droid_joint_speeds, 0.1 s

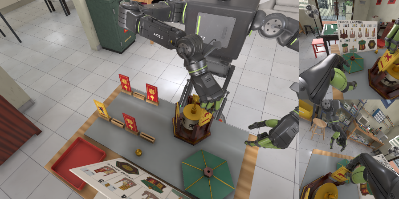R joints 107 14 -97 91 94 -48 20, 474 116 240, 3 6 -100, 49 87 6, 0, tips 16 40 125, 24 54 126, 7 54 126, -10 43 56, -22 41 51. L joints 26 76 -25 111 94 -46 35, 469 276 163, 0 -65 -76, -100 0 1, 34, tips 15 -13 124, 15 -80 125, 6 -44 74, -10 -40 66, -21 -39 60. Torso joints 408. Base. Camera 876 152 732, -53 -37 -76, -50 86 -8

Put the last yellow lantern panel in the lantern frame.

[-0.23, -0.03, -0.29, 0.10, -0.39, 0.33, 0.23, 1.00, 0.000, 0.000, 0.000, 0.000, 0.000, 0.000, 0.000, 0.000, 0.000, 0.000, 0.000, 0.000, 0.000, 0.000, 0.000, 0.00, 0.01, 0.00, 0.01, 0.01, 0.00, 0.00, 0.65, 0.000, 0.000, 0.000, 0.000, 0.000, 0.000, 0.000, 0.000, 0.000, 0.000, 0.000, 0.000, 0.000, 0.000, 0.000, -0.002, 0.000, 0.000, 0.00]
